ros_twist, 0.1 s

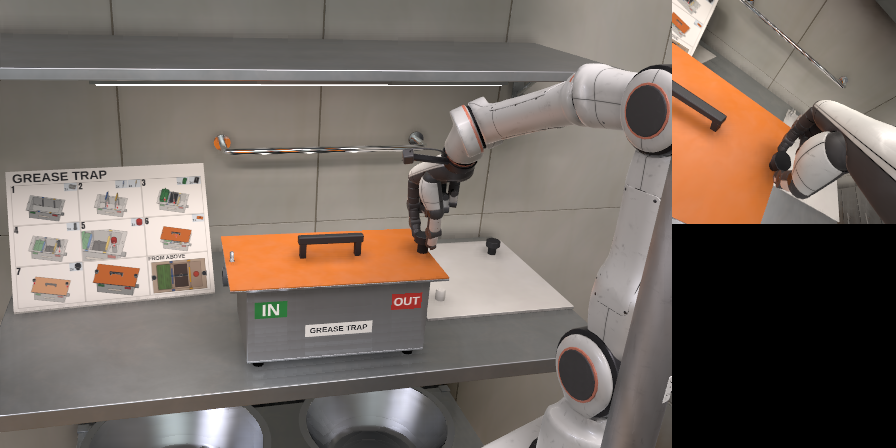R 571 -118 222, 1 0 -100, 93 -38 1, 17, tips 13 39 176, 25 90 178, 9 64 99, -14 59 88, -31 57 79. Base. Camera -352 786 761, 74 -55 -38, -58 -81 5

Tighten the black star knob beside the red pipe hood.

twist: {linear: {x: 0.000, y: 0.000, z: 0.000}, angular: {x: 0.00, y: 0.00, z: 0.00}}
gripper: {position: 0.003}
thumb: {thumb_x: -0.022, thumb_y: -0.037, thumb_z: -0.002}
index: {index_x: 0.006, index_y: 0.035, index_z: 0.000}
middle: {middle_x: 0.000, middle_y: 0.000, middle_z: 0.000}
ring: {ring_x: 0.000, ring_y: 0.000, ring_z: 0.000}
little: {little_x: 0.000, little_y: 0.000, little_z: 0.000}
cmd_vel: {linear: {x: 0.000, y: 0.000}, angular: {z: 0.00}}
